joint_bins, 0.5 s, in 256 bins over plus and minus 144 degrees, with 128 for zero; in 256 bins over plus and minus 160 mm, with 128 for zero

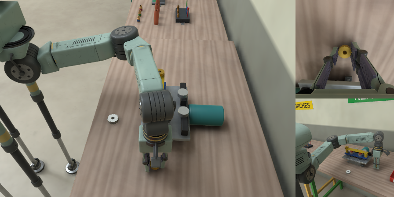R joints -15 98 82 91 82 98 10, 695 -278 31, 0 1 -100, -100 -6 0, 30. Torso joints 603. Base. Camera 708 -646 670, -6 70 -71, 100 7 -1

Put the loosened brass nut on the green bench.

128 127 129 128 129 127 130 62 128 128 128 128
